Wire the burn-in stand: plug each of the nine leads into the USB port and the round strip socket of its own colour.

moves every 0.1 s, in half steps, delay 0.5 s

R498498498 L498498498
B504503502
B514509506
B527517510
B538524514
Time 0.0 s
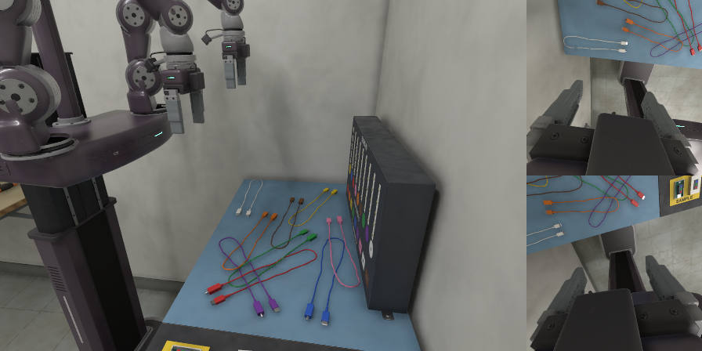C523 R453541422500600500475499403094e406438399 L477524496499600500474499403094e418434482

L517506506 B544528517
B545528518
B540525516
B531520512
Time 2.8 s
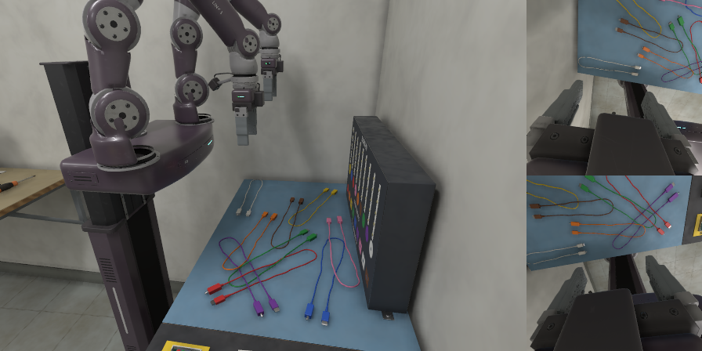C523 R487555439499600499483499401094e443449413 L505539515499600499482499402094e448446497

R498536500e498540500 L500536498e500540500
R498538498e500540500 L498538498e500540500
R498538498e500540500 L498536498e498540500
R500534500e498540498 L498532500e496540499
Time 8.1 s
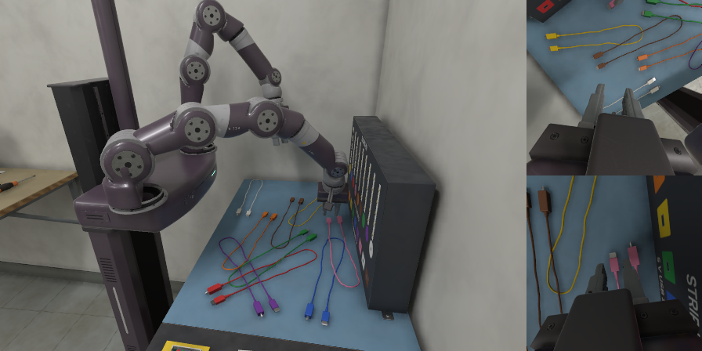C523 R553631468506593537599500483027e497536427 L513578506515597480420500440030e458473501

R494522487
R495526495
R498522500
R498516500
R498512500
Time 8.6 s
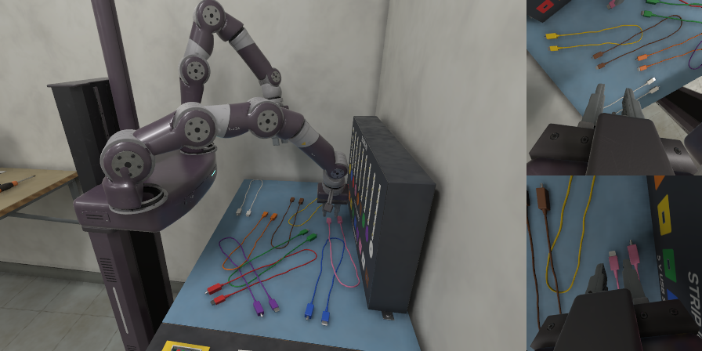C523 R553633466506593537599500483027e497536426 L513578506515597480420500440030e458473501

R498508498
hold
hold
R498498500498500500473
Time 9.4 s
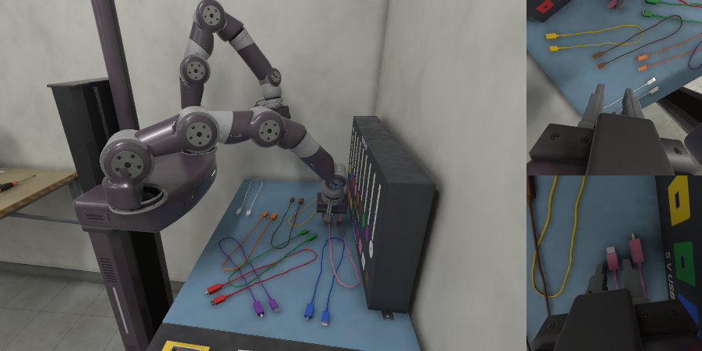C523 R552639465506593537599500483027e498541426 L513578506515597480420500440030e458473501

hold
hold
hold
hold
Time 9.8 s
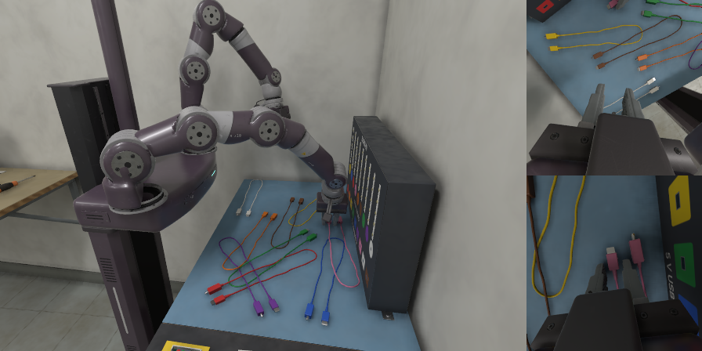C523 R552639465506593536599500483017e498541426 L513578506515597480420500440030e458473501

hold
R496496497
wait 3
R498498500502500500510
R498498498502500500508
hold
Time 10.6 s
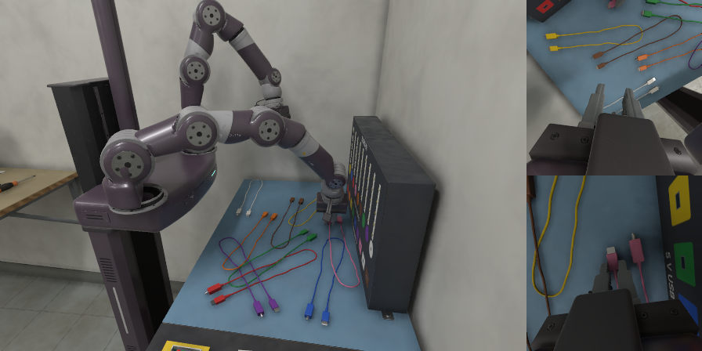C523 R552639465506593536599500483015e498541426 L513578506515597480420500440030e458473501

hold
R498496500
R498494502
R497494504
R499496504
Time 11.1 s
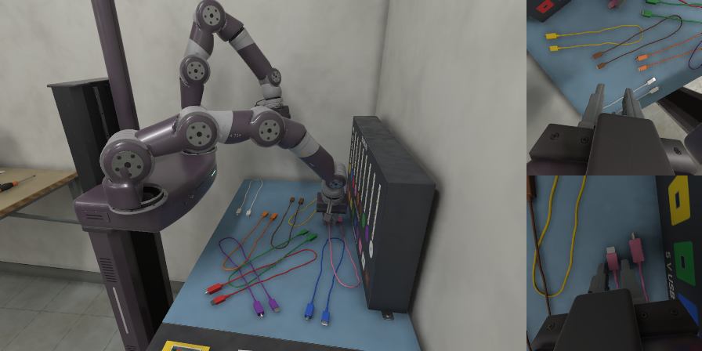C523 R552639465506593537599501483023e498541426 L513578506515597480420500440030e458473501

R499498504
R498502502
R496504499
hold
R498498498
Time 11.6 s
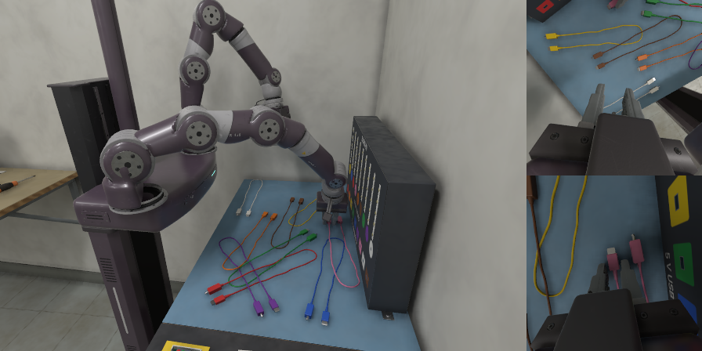C523 R552639466506593537599501483023e498541426 L513578506515597480420500440030e458473501

hold
R498498498500500498477
R498498500
hold
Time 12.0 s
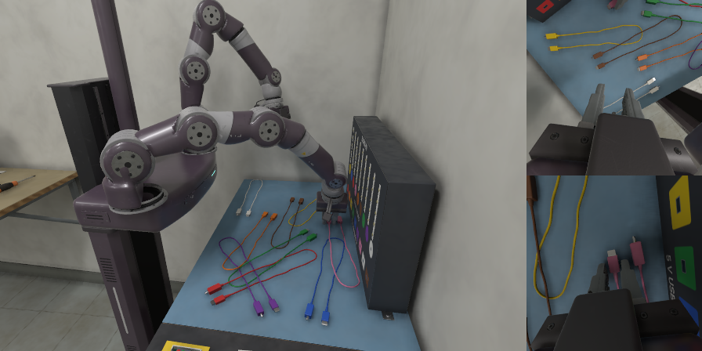C523 R552639466506593537599501483023e498542427 L513578506515597480420500440030e458473501

hold
hold
hold
R498480498500502502500
R498462498498506502500
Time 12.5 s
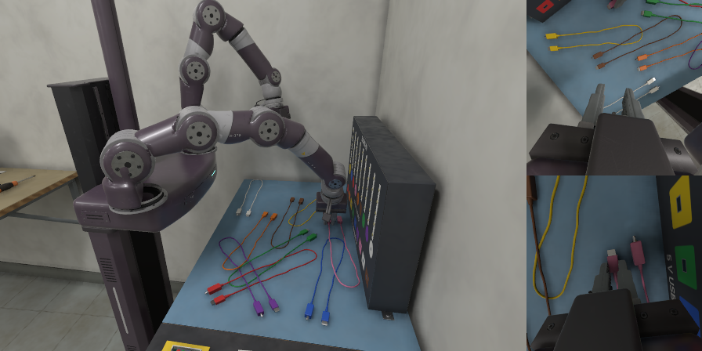C523 R552639466507593537599500483015e498541427 L513578506515597480420500440030e458473501

R496456497497516506500
R495458495494526509500
R496458487494532511500
R496460477492534511500
R494472466492534511500
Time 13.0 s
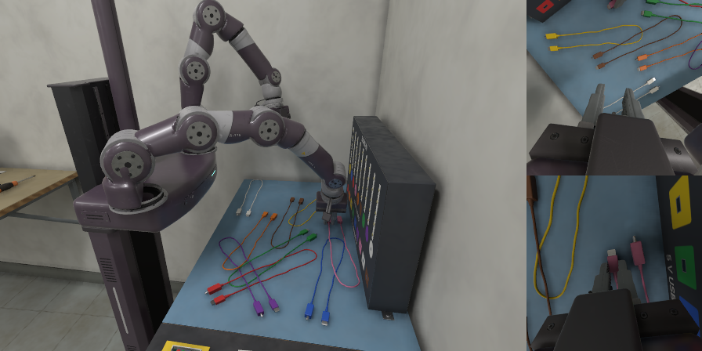C523 R552638466506593537598500482015e498540426 L513578506515597480420500440030e458473501

R491484458492534511500
R490492454492536509500
R492492452493536505500
R493494450494536501500
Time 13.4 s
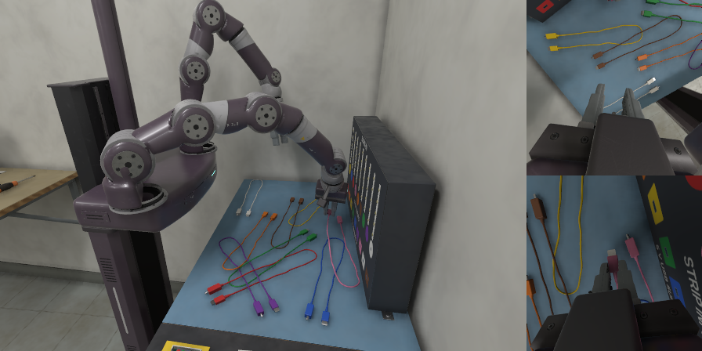C523 R552629465507594532594505465015e496532427 L513578506515597480420500440030e458473501

R493496450494536499500
R490498452496536499500
R491498450496536499500
R493498450494536497500
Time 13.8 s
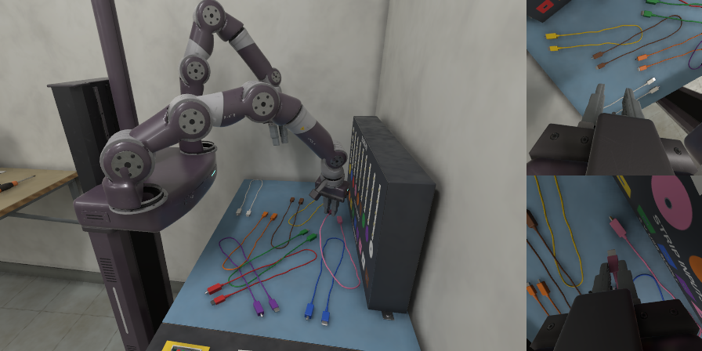C523 R551625457508597525580508441015e495525425 L513578506515597480420500440030e458473501

R493498450494538497500
R492498452497536495500
R492498452497534491500
R490500452498536489500
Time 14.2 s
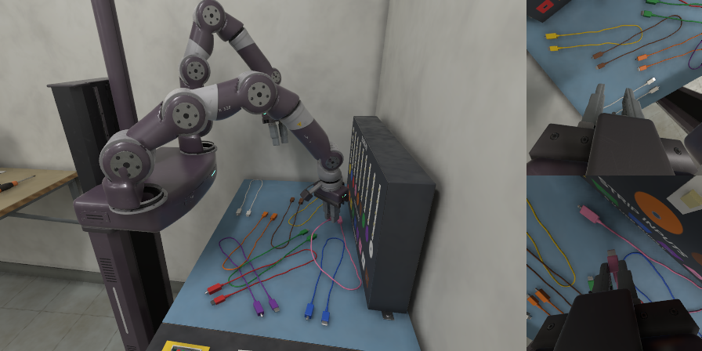C523 R550624446514597518560506421015e493519421 L513578506515597480420500440030e458473501

R492498454498536487500
R494498452498536487500
R496496455500534486500
R503500462500530486500
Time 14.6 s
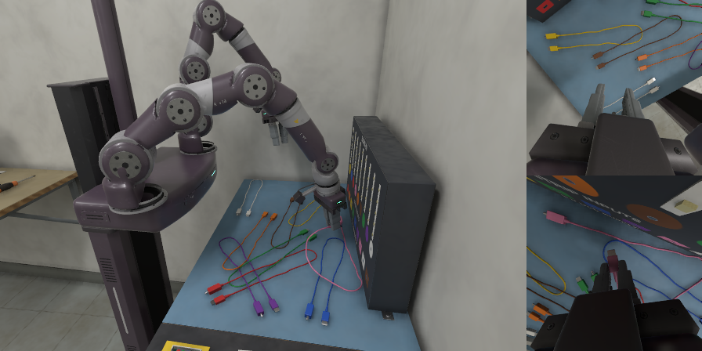C523 R549624435521597510536502407015e492515418 L513578506515597480420500440030e458473501

R509504471500528490500
R513506482501524494500
R518506491501518496500
R515508495500512500500
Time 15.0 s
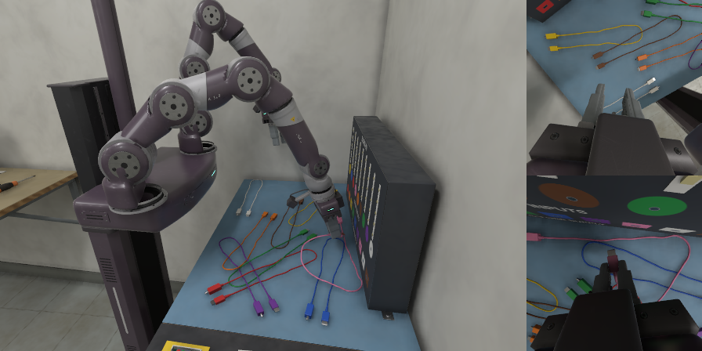C523 R547624425531595502509499400015e489512415 L513578506515597480420500440030e458473501

R511506498500506500500
hold
hold
hold
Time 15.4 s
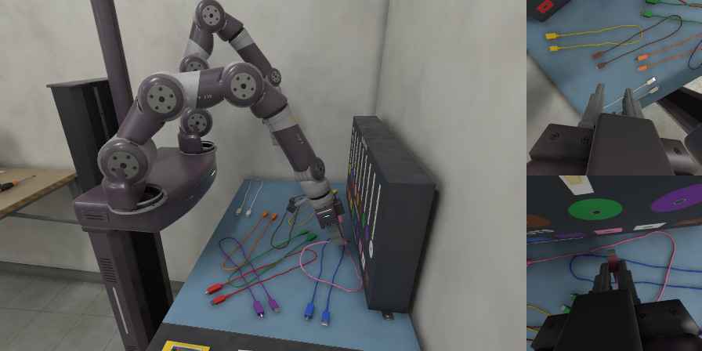C523 R549625419538593496489500401015e487515413 L513578506515597480420500440030e458473501

R498498498
hold
R502500500
R506502503
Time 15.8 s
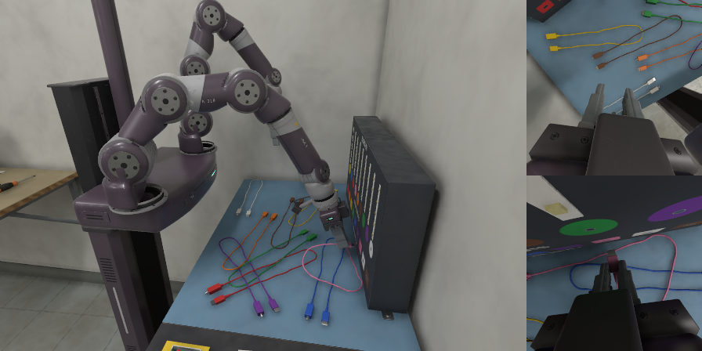C523 R552627418538592494483500401015e488518414 L513578506515597480420500440030e458473501

R508504503500500502500
R506504503
R506502501
R506498499
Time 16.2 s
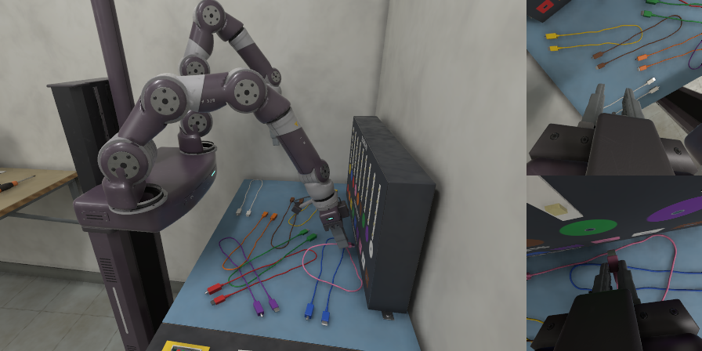C523 R552627418538592494483500401015e488518414 L513578506515597480420500440030e458473501

R509496497
R511498496
R511498496
R509498495
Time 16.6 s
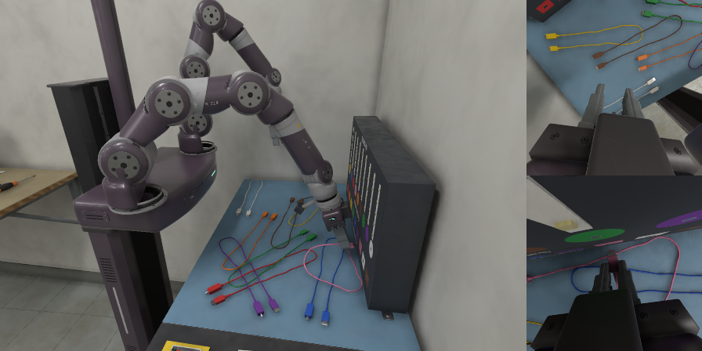C523 R554628419537593493483500401015e490519414 L513578506515597480420500440030e458473501

R515496495501500496500
R523494494499500494500
R530492491499500492500
R536490490500502490500
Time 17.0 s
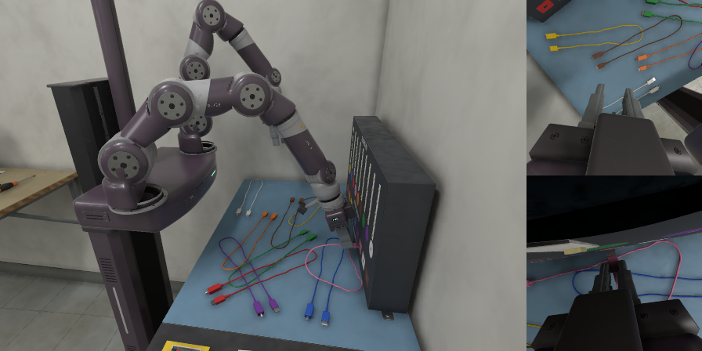C523 R556628419537593493483500401015e491520414 L513578506515597480420500440030e458473501

R532490491500502490500
R528490493
R517492495501500494500
R507494495500500500500
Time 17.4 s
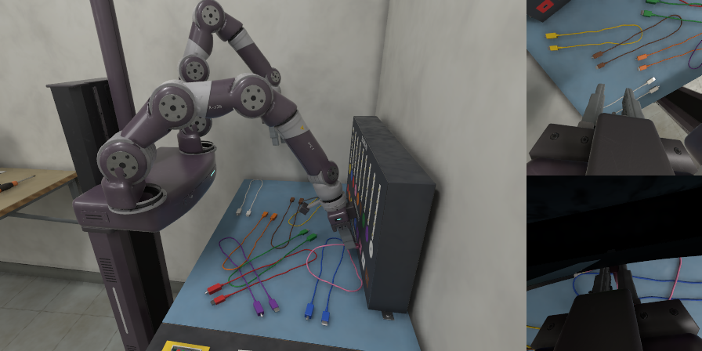C523 R557628419537593493483499401015e492521414 L513578506515597480420500440030e458473501

R501496496500500500500
R498496498
hold
hold
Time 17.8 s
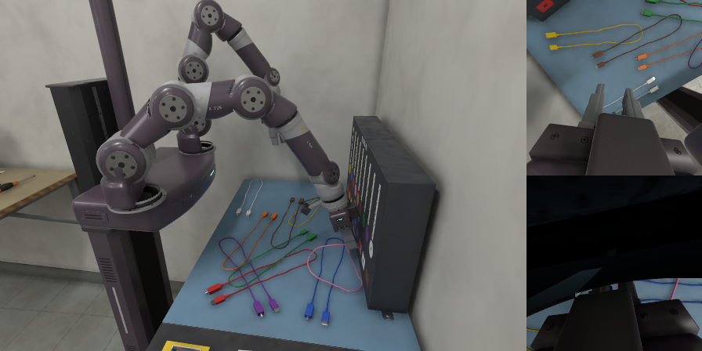C523 R558628418538592493483500401015e492522413 L512577506515597480420500440030e458473501

R498496498500500500511
hold
hold
hold
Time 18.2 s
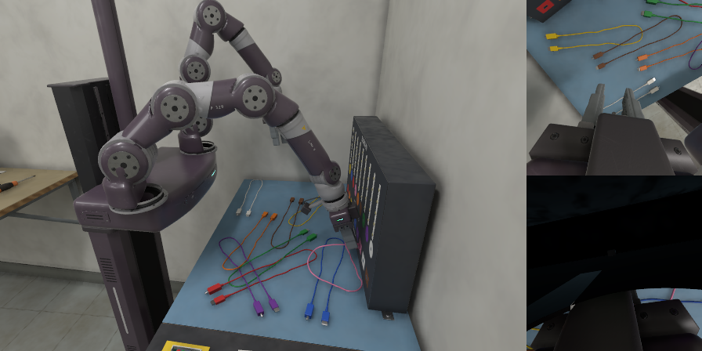C523 R558628418537593494483500401015e492521413 L513578506514597480420500440030e458473501

R496496499
R490484500
R482468501500498502500
R473460505499488508500
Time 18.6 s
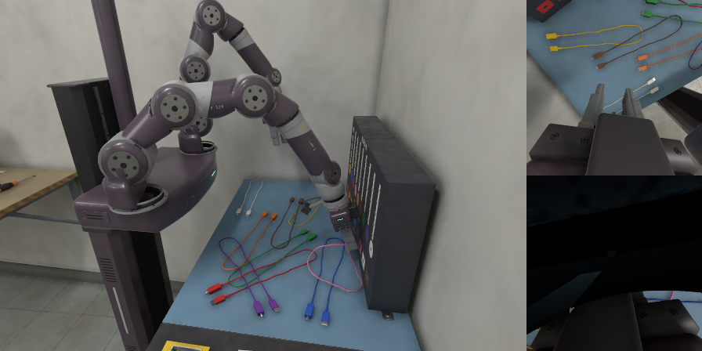C523 R558627418537593494483500401026e492520413 L513578506515597480420500440030e458473501

R468458510500478514500
R463470526499474518500
R458486541498470520500
R454496551499468516500
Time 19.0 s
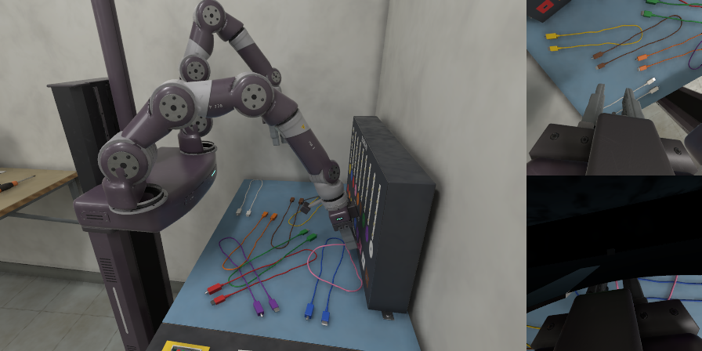C523 R558626418537593494483500401026e491519413 L513578506515597480420500440030e458473501

R451498556502468513500
R449498560503466507500
R449500560504464503500
R451504558504464499500
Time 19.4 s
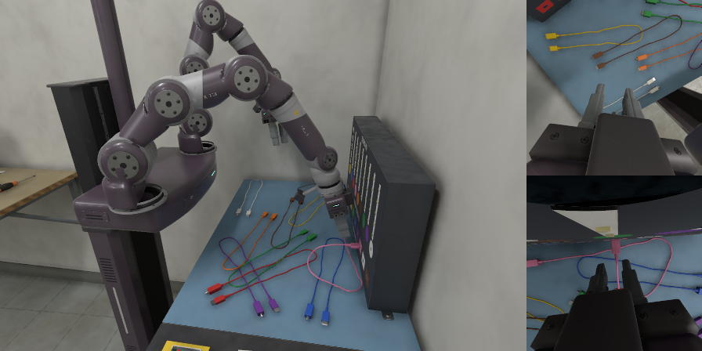C523 R551618421530595497497498400026e488511414 L513578506515597480420500440030e458473501

R451508556507466493500
R456514553508468489500
R461522546509470485500
R474532532509474485500
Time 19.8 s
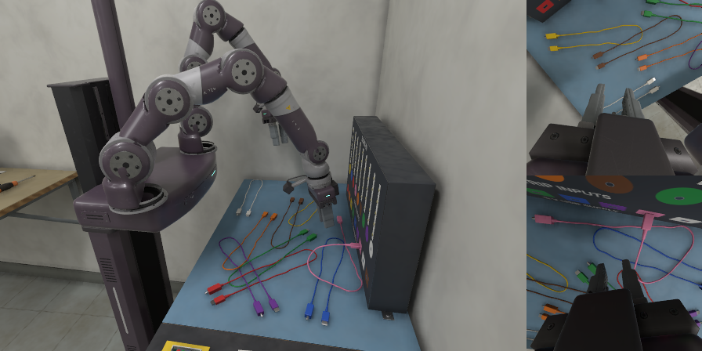C523 R541618433521598503522499402026e485508419 L513578506514597480420500440030e458473501

R485536518508478487500
R490534508506482491500
R493530503503484494500
R496522499502490498500
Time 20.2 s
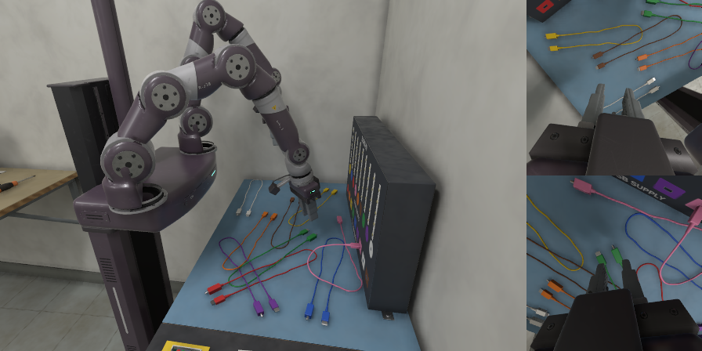C523 R531620446523596513546501411026e481506424 L513578506515597480420500440030e458473501

R498516500502496500500
R498506500500498500500
R498500500
hold
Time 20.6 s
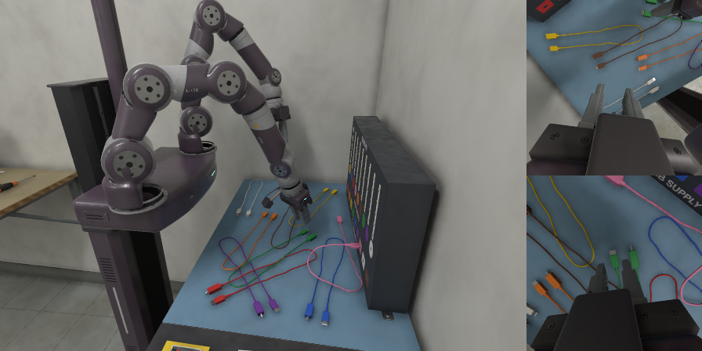C523 R527628450529593522560500420026e475515423 L513578506514597480420500440030e458473501

hold
R500512498
R503528496500502498500
R501530496
